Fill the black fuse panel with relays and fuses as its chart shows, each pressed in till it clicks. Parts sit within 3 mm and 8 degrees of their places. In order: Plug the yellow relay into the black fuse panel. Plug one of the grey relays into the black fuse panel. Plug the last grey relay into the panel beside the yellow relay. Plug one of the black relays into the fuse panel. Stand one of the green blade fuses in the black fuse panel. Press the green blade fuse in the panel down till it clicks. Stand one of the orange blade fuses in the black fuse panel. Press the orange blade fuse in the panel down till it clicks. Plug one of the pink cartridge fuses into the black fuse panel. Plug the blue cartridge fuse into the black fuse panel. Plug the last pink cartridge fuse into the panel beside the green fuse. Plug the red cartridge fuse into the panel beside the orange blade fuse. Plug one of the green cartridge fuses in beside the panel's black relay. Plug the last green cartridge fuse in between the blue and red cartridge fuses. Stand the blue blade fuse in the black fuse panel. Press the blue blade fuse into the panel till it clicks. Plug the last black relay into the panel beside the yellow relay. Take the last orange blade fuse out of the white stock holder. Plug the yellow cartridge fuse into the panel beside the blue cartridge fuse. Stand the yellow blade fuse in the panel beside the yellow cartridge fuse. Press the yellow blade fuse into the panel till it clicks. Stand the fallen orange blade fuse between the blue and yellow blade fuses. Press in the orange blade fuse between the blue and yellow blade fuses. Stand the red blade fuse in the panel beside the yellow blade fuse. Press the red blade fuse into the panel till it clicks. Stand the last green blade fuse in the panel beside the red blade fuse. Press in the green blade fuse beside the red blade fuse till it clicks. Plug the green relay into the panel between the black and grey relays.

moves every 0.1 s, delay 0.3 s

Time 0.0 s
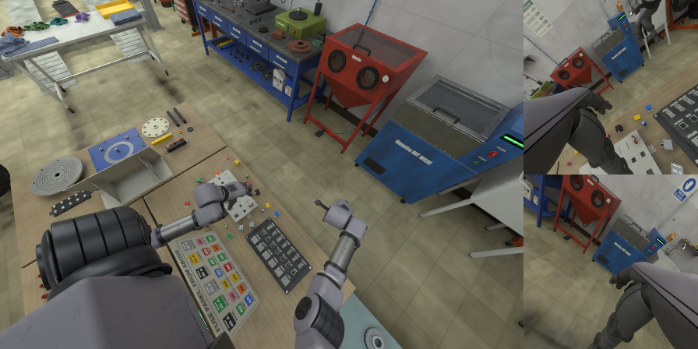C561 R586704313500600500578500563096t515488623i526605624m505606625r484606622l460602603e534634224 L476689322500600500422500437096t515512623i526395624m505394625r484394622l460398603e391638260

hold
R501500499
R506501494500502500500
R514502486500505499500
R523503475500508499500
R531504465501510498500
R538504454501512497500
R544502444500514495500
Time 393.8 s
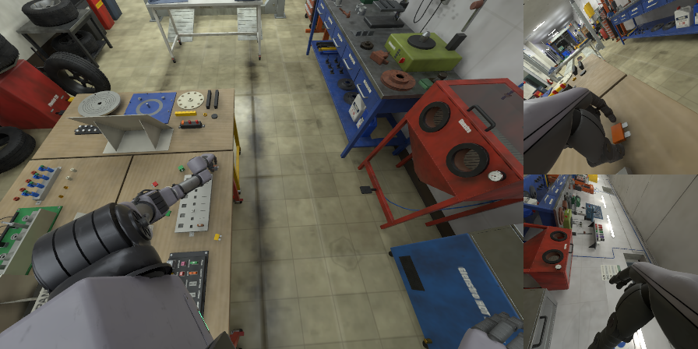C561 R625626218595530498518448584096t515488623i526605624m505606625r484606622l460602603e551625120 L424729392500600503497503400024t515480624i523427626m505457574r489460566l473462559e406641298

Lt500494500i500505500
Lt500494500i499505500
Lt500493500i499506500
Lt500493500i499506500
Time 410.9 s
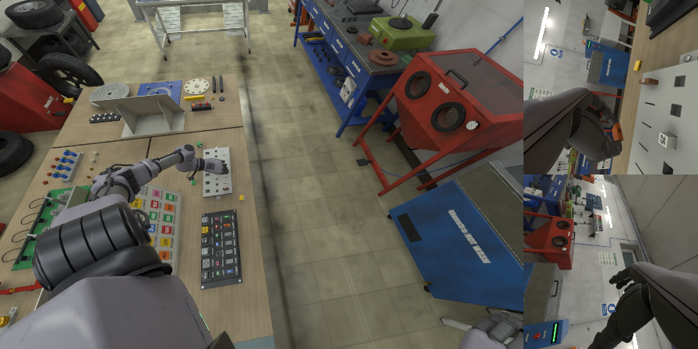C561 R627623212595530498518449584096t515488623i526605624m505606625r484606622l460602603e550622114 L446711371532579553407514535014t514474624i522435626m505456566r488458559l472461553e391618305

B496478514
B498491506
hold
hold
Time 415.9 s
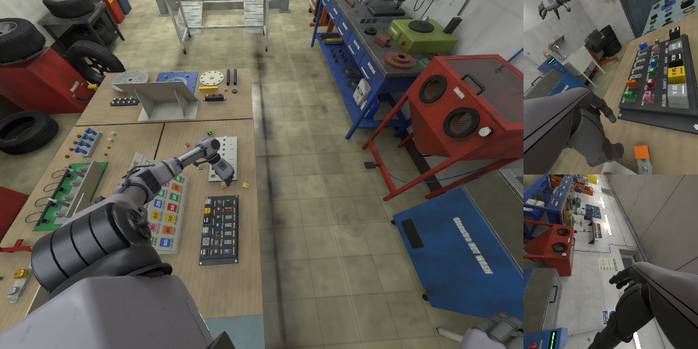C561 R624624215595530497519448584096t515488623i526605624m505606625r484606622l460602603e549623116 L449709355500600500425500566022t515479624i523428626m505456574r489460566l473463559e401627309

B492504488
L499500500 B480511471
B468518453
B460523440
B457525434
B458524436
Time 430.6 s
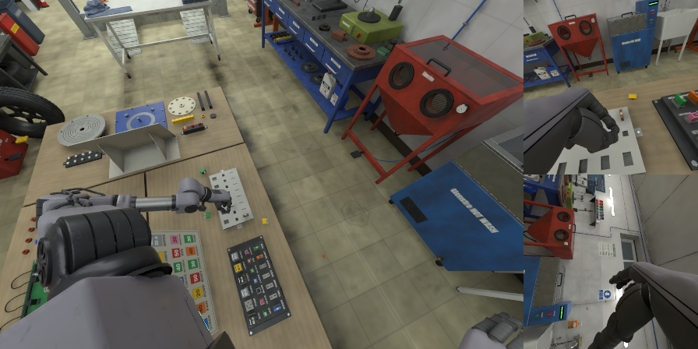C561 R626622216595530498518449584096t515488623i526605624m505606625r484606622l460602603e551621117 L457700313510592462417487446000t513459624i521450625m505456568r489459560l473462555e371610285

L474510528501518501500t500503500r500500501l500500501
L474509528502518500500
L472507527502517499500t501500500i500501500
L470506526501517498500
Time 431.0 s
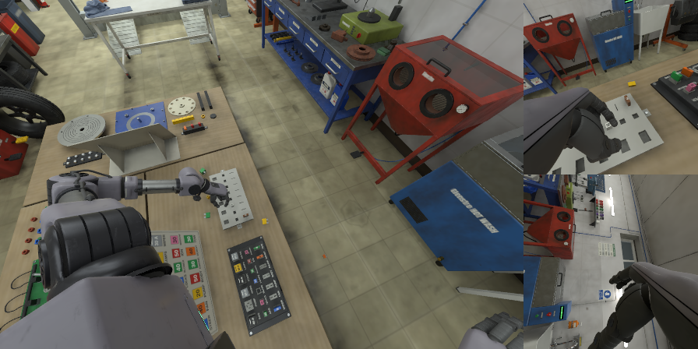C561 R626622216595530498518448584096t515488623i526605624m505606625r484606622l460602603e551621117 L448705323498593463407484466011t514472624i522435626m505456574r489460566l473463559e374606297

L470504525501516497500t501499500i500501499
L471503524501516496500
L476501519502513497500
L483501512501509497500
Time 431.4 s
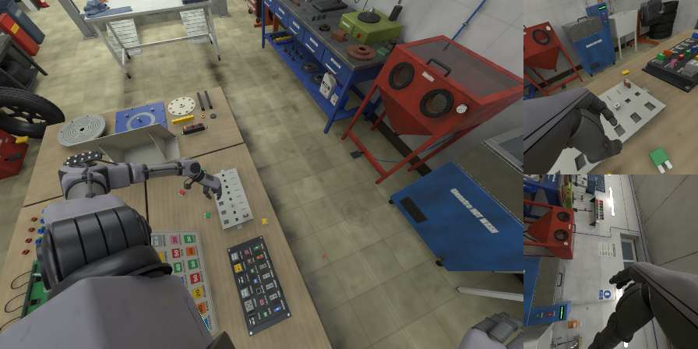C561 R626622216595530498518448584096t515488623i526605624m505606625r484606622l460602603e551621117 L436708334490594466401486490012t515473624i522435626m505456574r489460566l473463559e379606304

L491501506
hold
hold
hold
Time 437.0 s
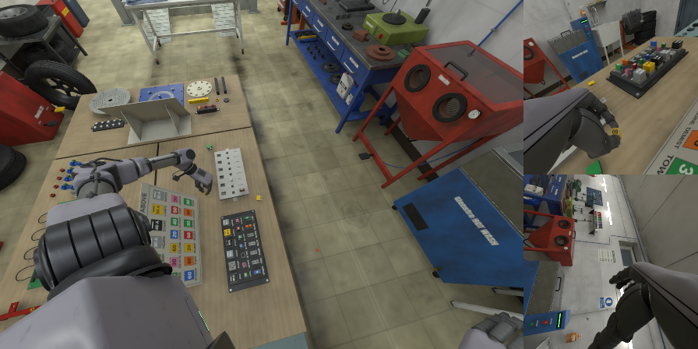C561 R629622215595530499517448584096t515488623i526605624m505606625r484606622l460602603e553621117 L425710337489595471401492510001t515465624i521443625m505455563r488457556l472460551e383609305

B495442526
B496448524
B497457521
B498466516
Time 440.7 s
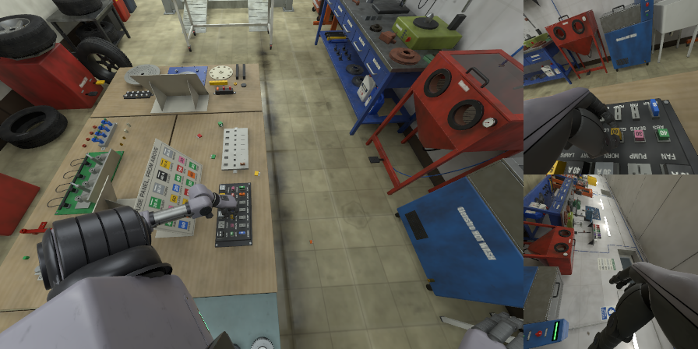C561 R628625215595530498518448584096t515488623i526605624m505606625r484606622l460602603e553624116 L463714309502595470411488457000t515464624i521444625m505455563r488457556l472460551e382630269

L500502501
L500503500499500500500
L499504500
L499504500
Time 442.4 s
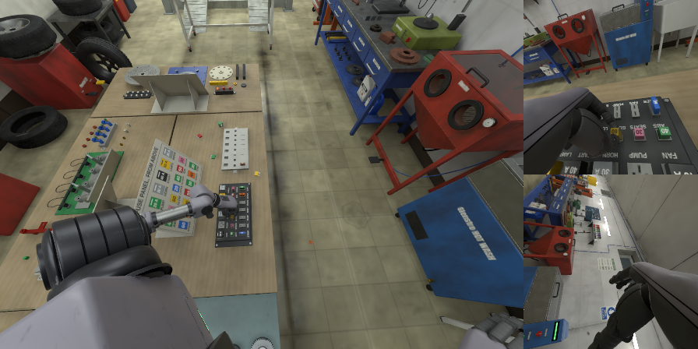C561 R628625215595530498518448584096t515488623i526605624m505606625r484606622l460602603e553624116 L463716309502595469410488457000t513463623i521444625m505455563r488457556l472460551e383632269

hold
hold
L497506498
hold
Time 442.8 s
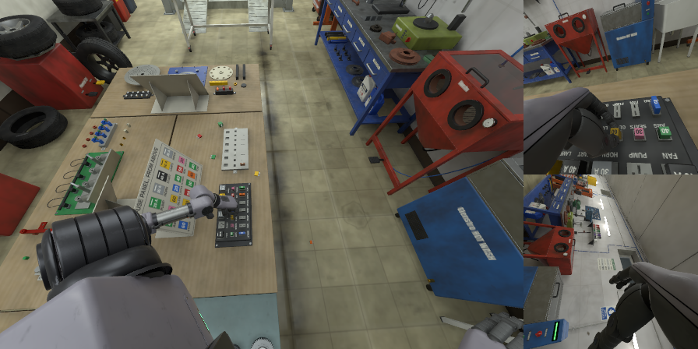C561 R628625215595530498518448584096t515488623i526605624m505606625r484606622l460602603e553624116 L463717309502595469411488456000t513463623i521445625m505455563r488457556l472460551e384632268

hold
L498506497
L498507496
L497508496t509471486
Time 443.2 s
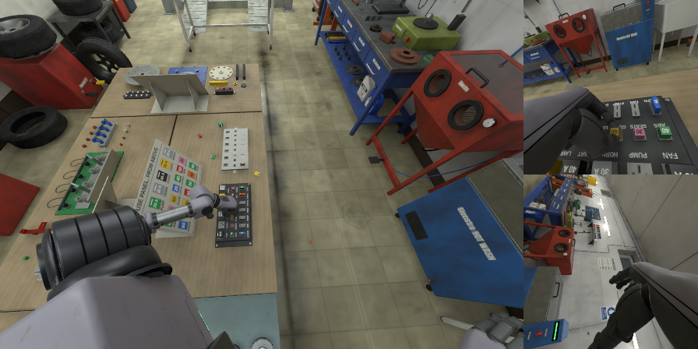C561 R628625215595530498518448584096t515488623i526605624m505606625r484606622l460602603e553624116 L463717309502595469411488456000t513463623i521445625m505455563r488457556l472460551e384632268

hold
hold
L497505497
L497506497
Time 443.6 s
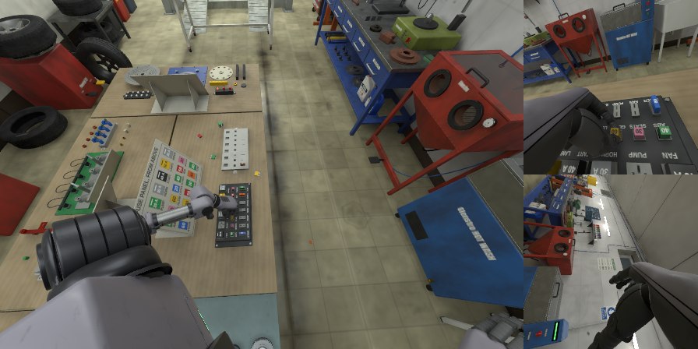C561 R628625215595530498518448584096t515488623i526605624m505606625r484606622l460602603e553624116 L463717309502595469411488456000t513463623i521445625m505455563r488457556l472460551e384633268

hold
hold
L498504498t506478491i498523489
L498503499t502492498i499508497
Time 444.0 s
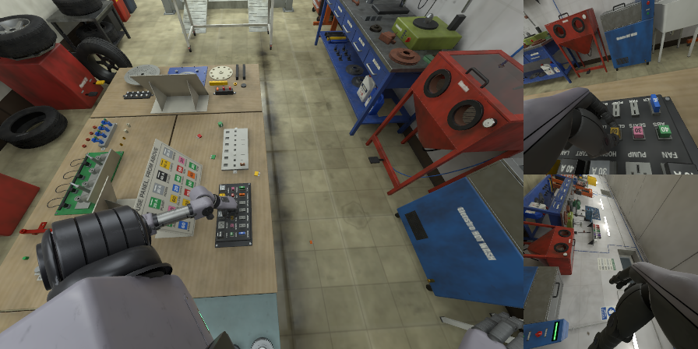C561 R628625215595530498518448584096t515488623i526605624m505606625r484606622l460602603e553624116 L463718309502595469411488456000t514463623i521444625m505455563r488457556l472460551e384633267

L499502500t500501500i500499500
L499501500
L499500500t500501500
L500497500i500500499
L500487501t500503500i500498500
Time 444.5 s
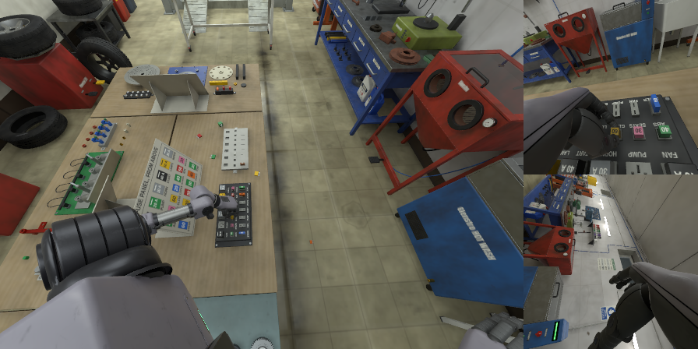C561 R628625215595530498518448584096t515488623i526605624m505606625r484606622l460602603e553624116 L463718309502595469411487456001t513464624i521442626m505455563r488457556l472460551e384633268

L500476501t500503500i500498500
L499468501i500498500m500500501
L500468499t501502500m500501505r500502505l500501504
L500479499i500499500m500502507r500503506l501502505
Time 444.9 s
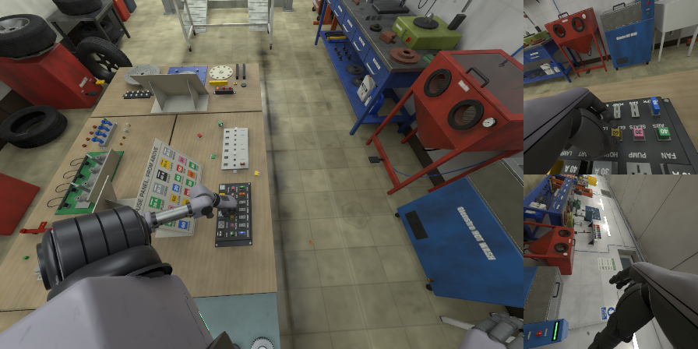C561 R628625215595530498518449584096t515488623i526605624m505606625r484606622l460602603e553624116 L463716309501595469411487456003t513466624i522441625m505455563r488457556l472460551e383632269

Lm500501507r500502507l501502506
Lm500500506r500500505
L501500500t501500501i500499500r500500504l500501503
Lm500500503 B500501500
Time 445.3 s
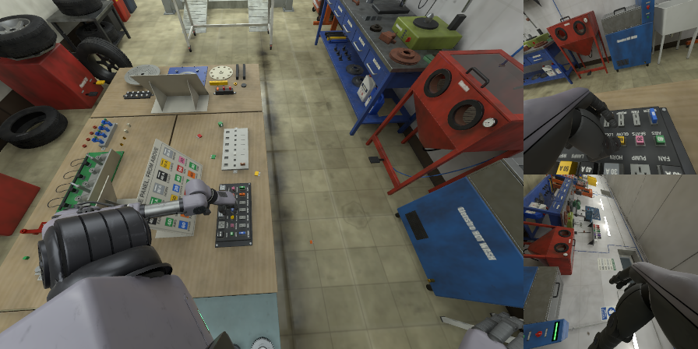C561 R628625215595530498518448584096t515488623i526605624m505606625r484606622l460602603e553624116 L462704309501595469411487456006t514469624i522439625m505457567r489459560l473461554e376622276

L500500500l500500501 B501506498
B502514494
B503525488
B504535484
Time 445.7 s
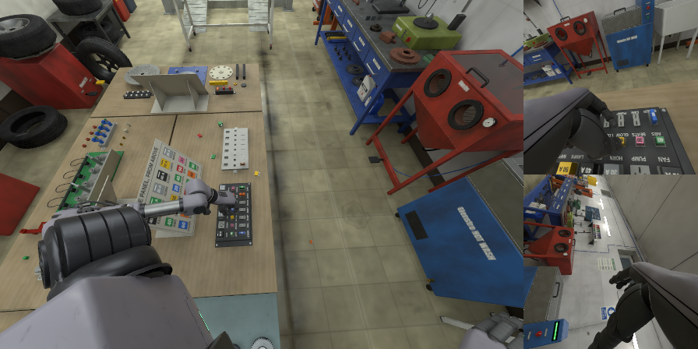C561 R627625215595530498518449584096t515488623i526605624m505606625r484606622l460602603e553624116 L463704309501595469411487456007t515469624i522438625m505457574r489460566l473463559e376622276

B505544480
B506551477
B507557474
B508563472
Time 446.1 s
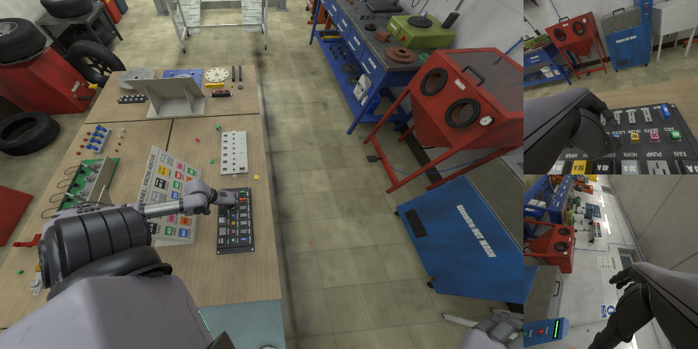C561 R624623214595530496520449583096t515488623i526605624m505606625r484606622l460602603e549622116 L461702312501595469410487459007t515469625i522438625m505457574r489460566l473462559e374620279

B508567470
B509569469
B509569468
B509569469
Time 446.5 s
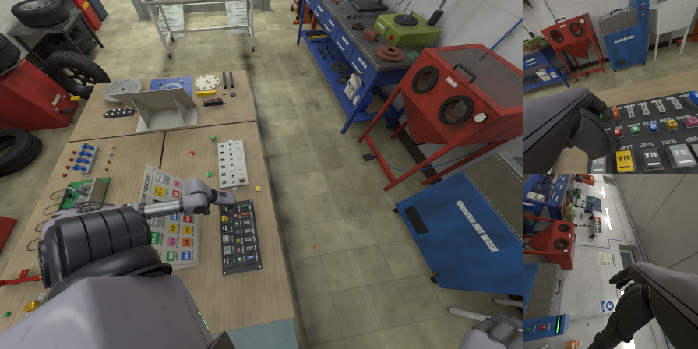C560 R624624222595530497519448584096t515488623i526605624m505606625r484606622l460602603e551623122 L460703319501595469410487457007t515469625i522438625m505457574r489460566l473462559e374621282

B509567470
B508562472
B507555475
B506549477
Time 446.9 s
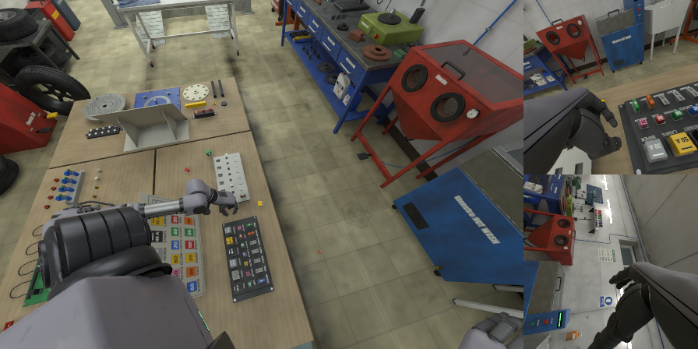C560 R625625217595530496520448583096t515488623i526605624m505606625r484606622l460602603e551623117 L462704315501595469410487458007t515469625i522438625m505457574r489460566l473462559e376622279

B505542481
B504533485
B502522490
B501511494
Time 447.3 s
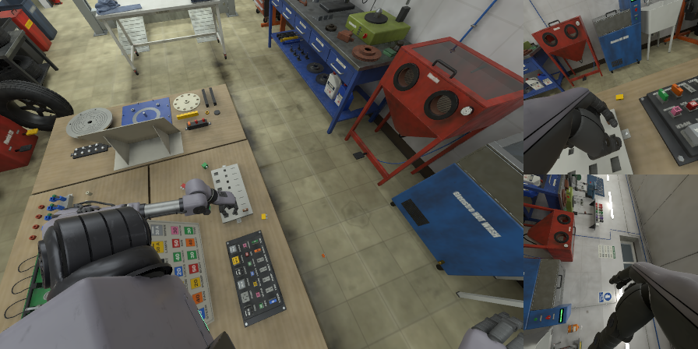C561 R630621216595530497519448584096t515488623i526605624m505606625r484606622l460602603e555620117 L466700312501595469411487457007t515469625i522438625m505457574r489460566l473462559e379618279

hold
hold
hold
hold
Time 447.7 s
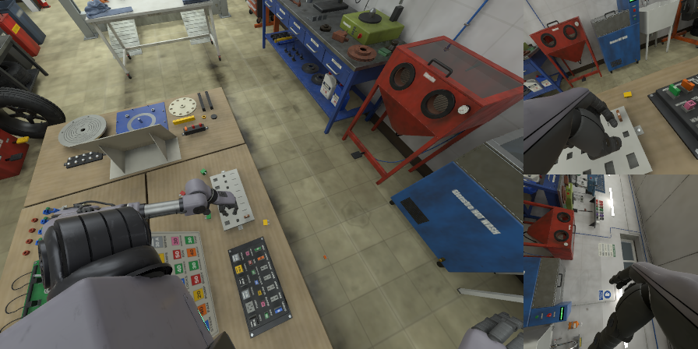C561 R627624216595530497519448584096t515488623i526605624m505606625r484606622l460602603e552623117 L463703311501595469411487457007t515469625i522438625m505457574r489460566l473462559e376621279

hold
hold
L503501500502503499500t500502500i500498500
L506501499504507497500t500506500i501495500
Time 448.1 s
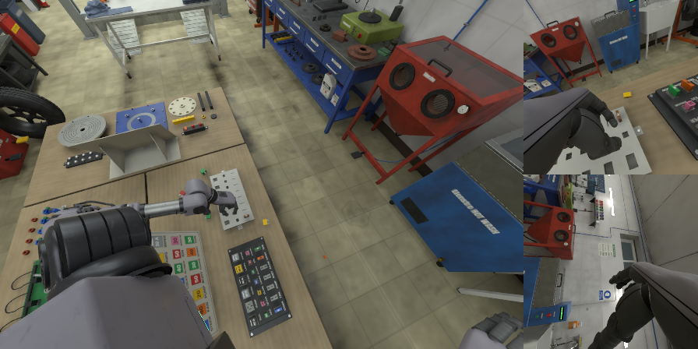C561 R627624216595530497519448584096t515488623i526605624m505606625r484606622l460602603e552623117 L463703311501595469411487457007t515469625i522438625m505457574r489460566l473462559e376621279

L510502499505511495500t500509500i501492500
L512503499507514494500t500509500i501492500
L513503499508515493500
L513503498508515493500
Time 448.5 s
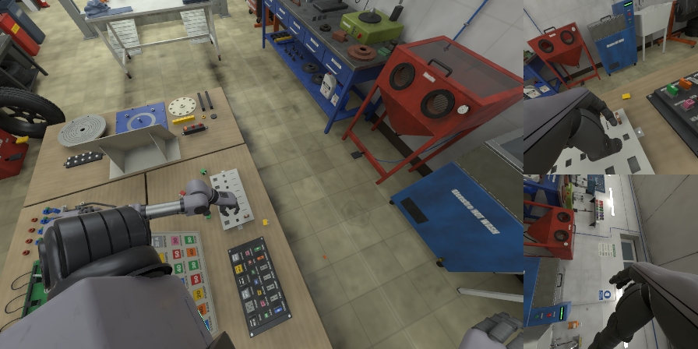C561 R627624216595530497519449584096t515488623i526605624m505606625r484606622l460602603e552623117 L465704311502596472408491463012t515473625i522434625m505457574r489460566l473462559e377622278

L513503499508516493500
L513503499508515494500
L513503499508515494500
L513503498508515493500
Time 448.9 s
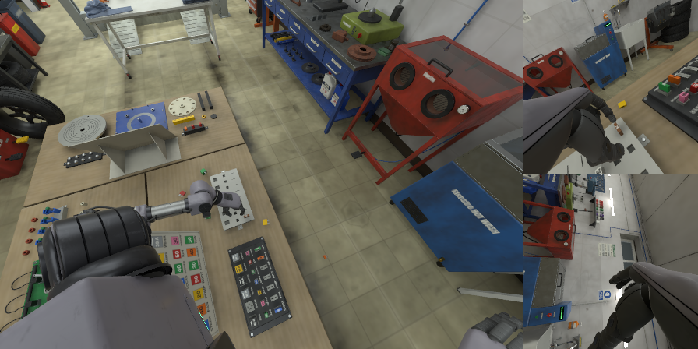C561 R627624216595530497519449584096t515488623i526605624m505606625r484606622l460602603e552623117 L470705311506598482401503483023t515480625i523427625m505457574r489460566l473462559e380626276

L513503498508515493500
L512503498508515493500
L512503499508515493500
L511503499508515493500
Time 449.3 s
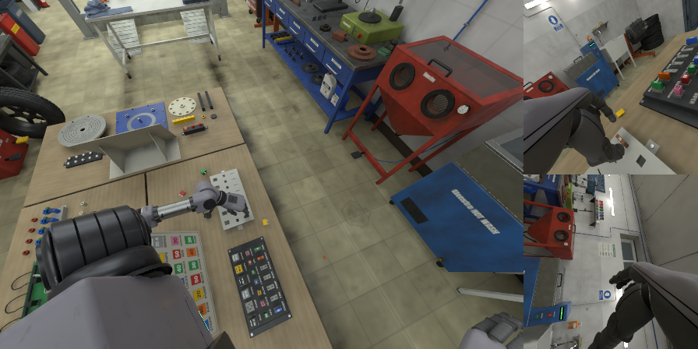C561 R627624216595530497519448584096t515488623i526605624m505606625r484606622l460602603e552623117 L476706311513599492401513506023t515480625i523427625m505457574r489460566l473462559e384631276

L512503498508515493500
L512503498508515493500
L512504499508515493500
L511504499508515492500
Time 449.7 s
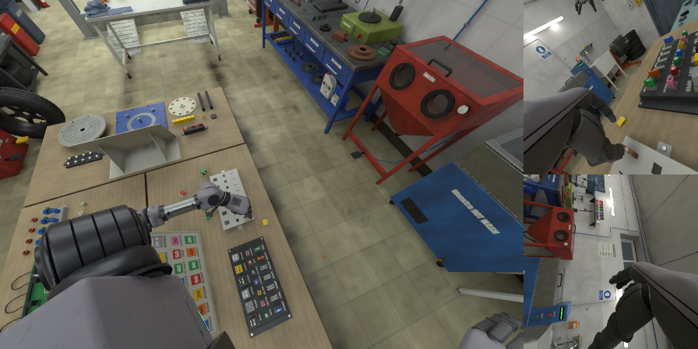C561 R627624216595530497519448584096t515488623i526605624m505606625r484606622l460602603e552623117 L481708311522598500407521530023t515480625i523427625m505457574r489460566l473462559e388634276

L511504499508515492500
L511503499509515492500
L511504498508514493500
L511504498508514492500
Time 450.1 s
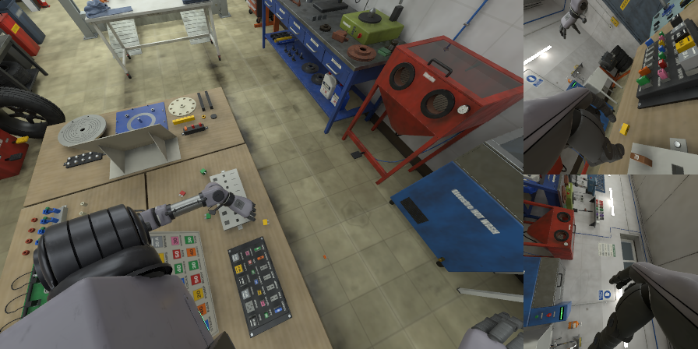C561 R627624216595530497519449584096t515488623i526605624m505606625r484606622l460602603e552623117 L487709310534594506419526552023t515480625i523427625m505457574r489460566l473462559e393638277

L511505498508514492500
L510504498509514492500
L511505497509514492500
L510505497508514492500
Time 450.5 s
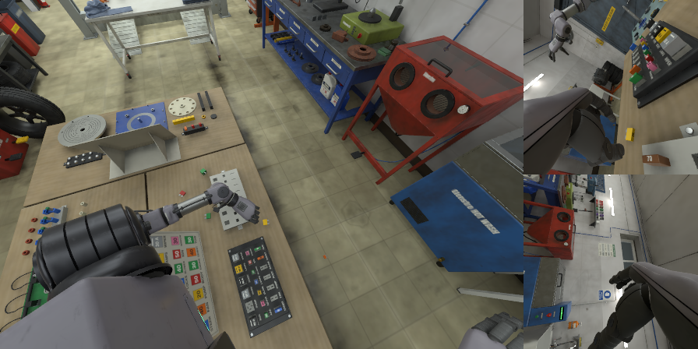C561 R627624216595530497519449584096t515488623i526605624m505606625r484606622l460602603e552623117 L492711309546589509434527571023t515480625i523427625m505457574r489460566l473462559e398641277

L511505497508514492500
L511505497509513492500
L511506496509513492500
L510506496508513492500
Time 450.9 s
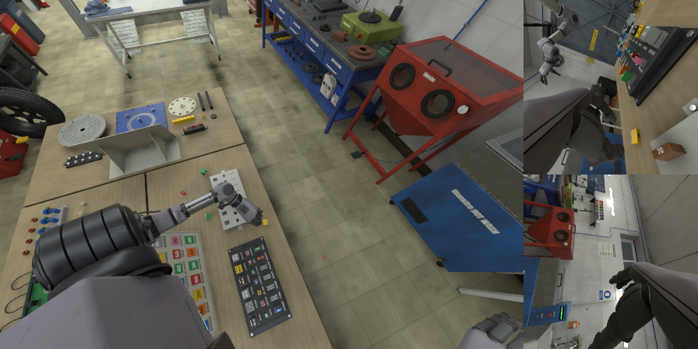C561 R627624216595530497519449584096t515488623i526605624m505606625r484606622l460602603e552623117 L497712308558581509454523586023t515480625i523427625m505457574r489460566l473462559e404644278

L508504498506510494500
L506502499505507496500
L503502499503504498500
hold
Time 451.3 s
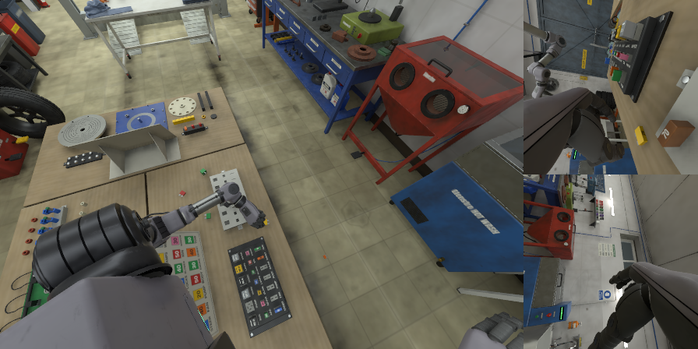C561 R627624216595530497519449584096t515488623i526605624m505606625r484606622l460602603e552623117 L502714307569573507473517595023t515480625i523427625m505457574r489460566l473462559e411647277

hold
hold
hold
hold
hold
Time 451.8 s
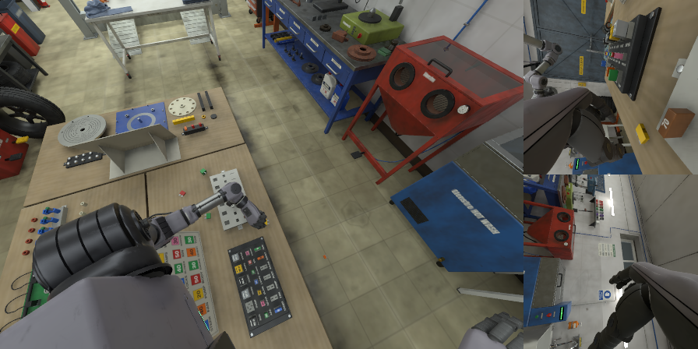C561 R627624216595530497519448584096t515488623i526605624m505606625r484606622l460602603e552623117 L503715306571570506478514597023t515480625i523427625m505457574r489460566l473462559e414648277

L501509501499500500500
L502518502499501500500
L503522501
L501522500
L499519500
L500515500
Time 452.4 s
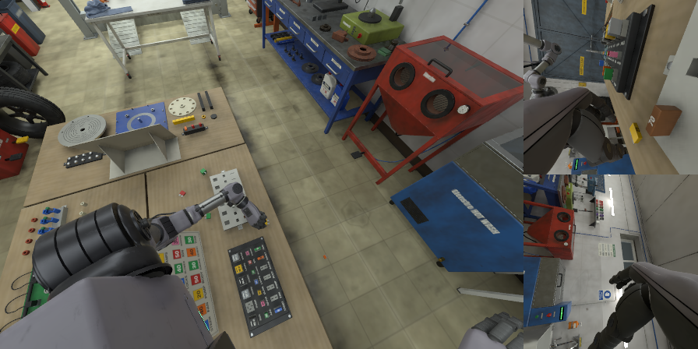C561 R627624216595530497519449584096t515488623i526605624m505606625r484606622l460602603e552623117 L504720307571570505479515597023t515480625i523427625m505457574r489460566l473462559e417649278

L500510500
L500506500
hold
hold
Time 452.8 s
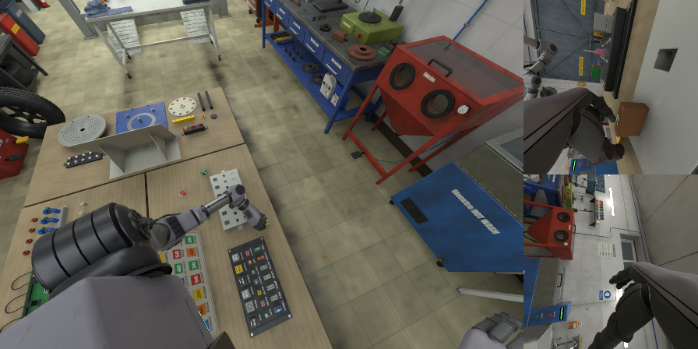C561 R627624216595530497519448584096t515488623i526605624m505606625r484606622l460602603e552623117 L504727307571570504479515597023t515480625i523427625m505457574r489460566l473462559e422651278

Lt503502500
hold
hold
Lt504502500
Lt504503501
L500502500
Lt504503501
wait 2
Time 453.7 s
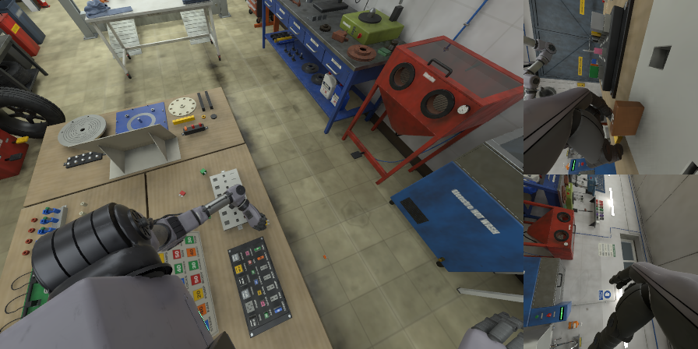C561 R627624216595530497519448584096t515488623i526605624m505606625r484606622l460602603e552623117 L504727307571570505479514597022t514479624i523427625m505457574r489460566l473462559e423651278

Lt505504501
hold
L499503499
hold
Lt503501501i500501500
Lt502496500i500504500
Lt501496500
Lt502495500i500504500
Lt502495500i499504500
Lt502495500
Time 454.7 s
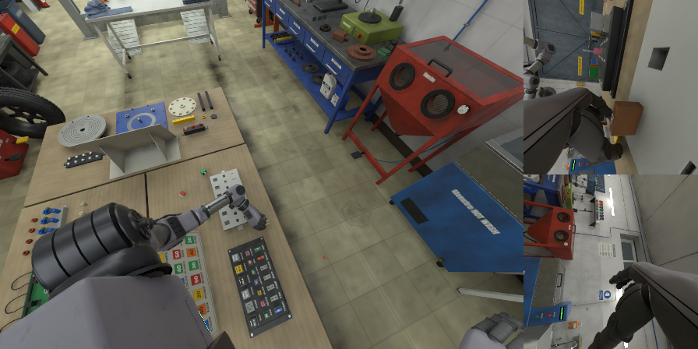C561 R627624216595530497519448584096t515488623i526605624m505606625r484606622l460602603e552623117 L504728307571570505479514597020t513478624i523430625m505457574r489460566l473462559e423651278

Lt502495500i499505500
L500502500t502495500
Lt502499500i500502500
Lt502495499i500506498m500500499r500500499
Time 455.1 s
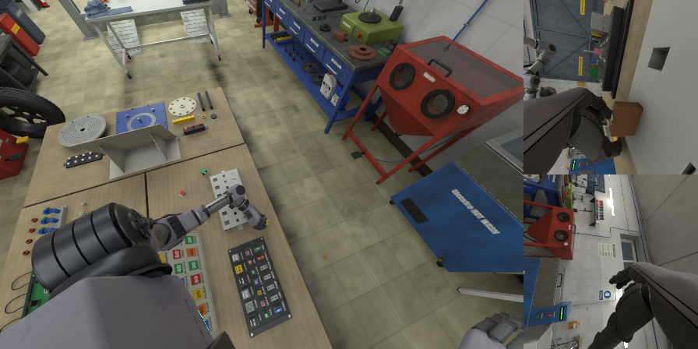C561 R627624216595530497519448584096t515488623i526605624m505606625r484606622l460602603e552623117 L504728307571570505479515597015t513474624i522432626m505457574r489460566l473462559e423651278

Lt502491498i499511497m500500497r500500497l500500498
Lt502489497i499513496
Li499512497m500500497r500500497l500500497
L500499500t502489497m500500497r500500497
L500496500m500500497l500500498
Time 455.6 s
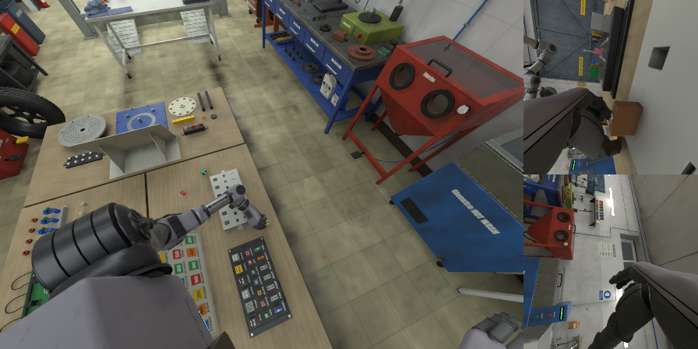C561 R627624216595530497519448584096t515488623i526605624m505606625r484606622l460602603e552623117 L504728307571570504479515597012t513472624i522433626m505457572r489460564l473462558e423651278

L500488500t502491498i499510497m500500497r500500497l500500498
L500480500t502494499i499507498m500500497l500500498
L499472500t502495499i499506498m500500497r500499498l500499498
L500466500i500505499m500499498r500498499
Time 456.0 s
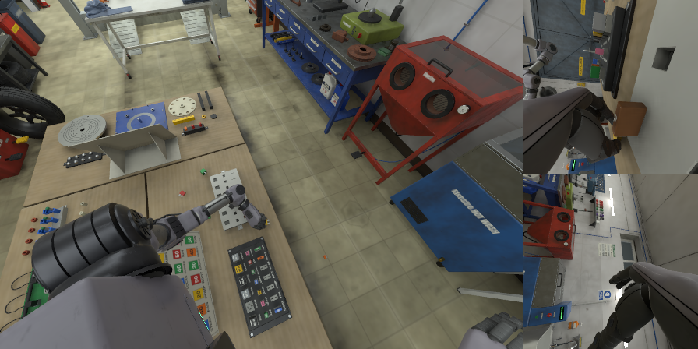C561 R627624216595530497519449584096t515488623i526605624m505606625r484606622l460602603e552623117 L504726307571571504479515597012t513472624i522434626m505457569r489460560l473462555e423651278

L500466500i500506499m500499500
L500470500t501492498i499507498l500499500
L500483500i499509498m500500499l500499499
L501494500i499507498r500500499
